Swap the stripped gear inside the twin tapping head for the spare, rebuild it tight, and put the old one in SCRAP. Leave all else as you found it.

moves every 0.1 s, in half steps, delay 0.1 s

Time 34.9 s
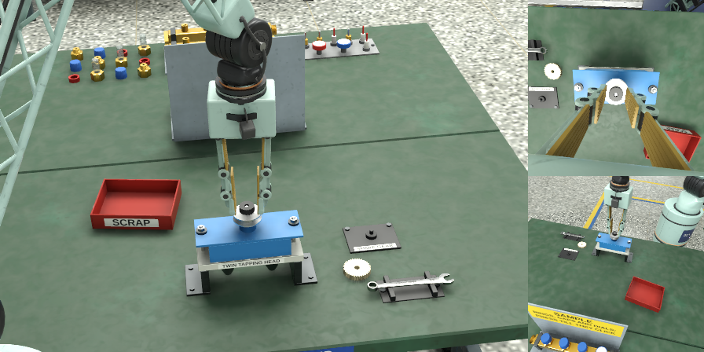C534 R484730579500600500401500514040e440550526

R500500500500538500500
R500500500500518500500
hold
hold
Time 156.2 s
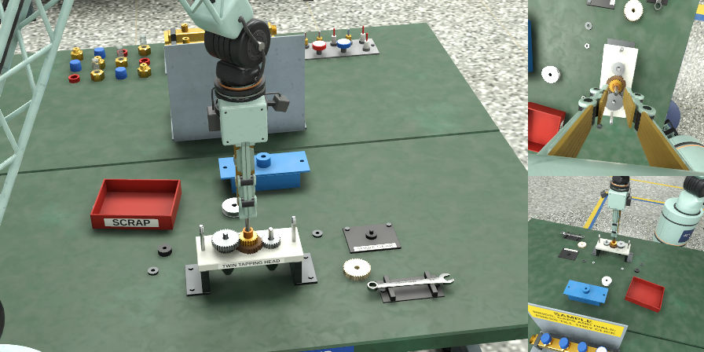C534 R484728579500600500512500401032e438549524

hold
R501524503
R500552500
R500574500
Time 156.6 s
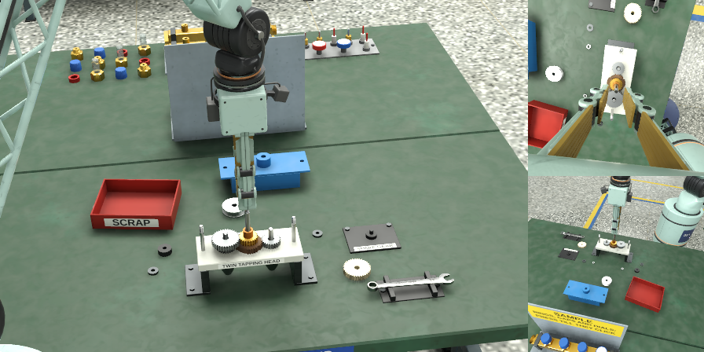C534 R484729580500600500512500401032e440551526

R500580500
R500566500
R500544500
R501518498
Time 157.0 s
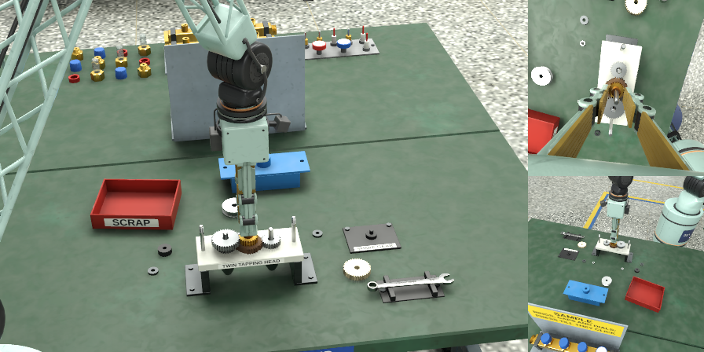C534 R484744580500600499512499401032e447558535

R500506500
hold
hold
R500500500500500500468
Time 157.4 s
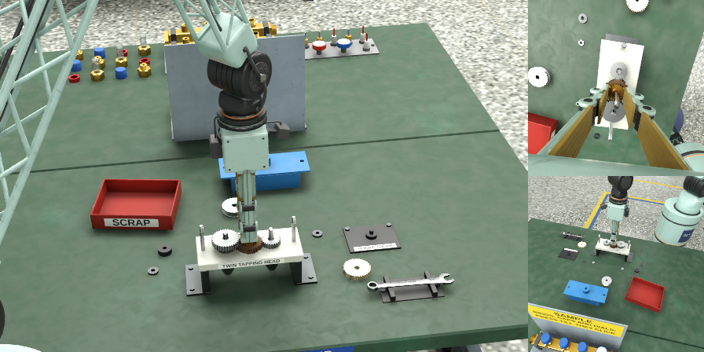C534 R484746580500600500512500401032e447558535

hold
hold
hold
hold
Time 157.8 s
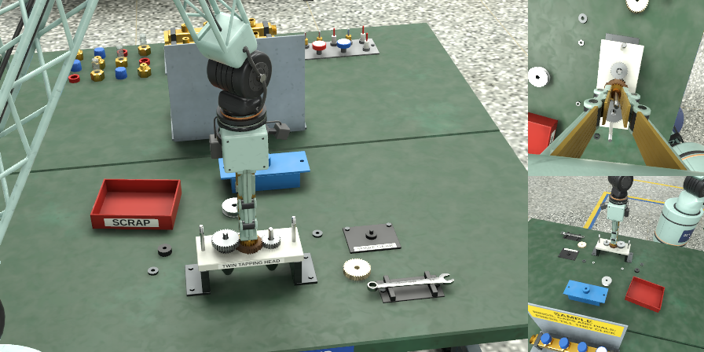C534 R484746580500600500512500401019e447558535

hold
R500498500
R500486500
R500470500
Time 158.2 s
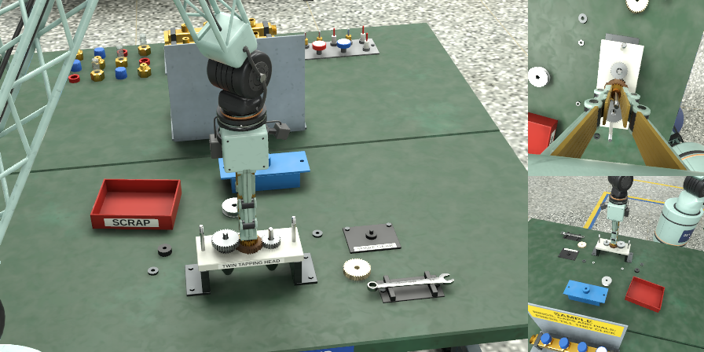C534 R484745580500600499512499401018e446558534

R500446500
R500430500
R500420500
R499424502
